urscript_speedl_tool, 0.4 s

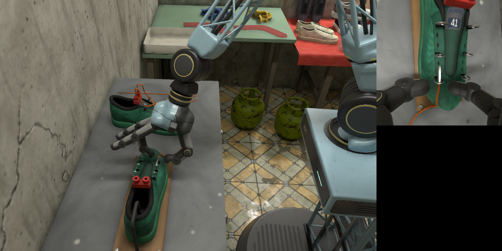R -79 626 582, -33 89 -31, -94 -29 15, 28, tips 0 -27 158, 30 122 160, 0 24 160, -30 124 157. Camera 701, 1 65 76, 100 -1 0

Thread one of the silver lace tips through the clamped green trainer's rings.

speedl(in_tool([0.014, -0.002, 0.003, 0.01, -0.15, -0.04]), a=5)
rq_move(210)
set_thumb([0.000, 0.000, 0.000])
set_index([0.000, 0.000, 0.000])
set_middle([0.000, 0.000, 0.000])
set_ring([0.000, 0.000, 0.000])
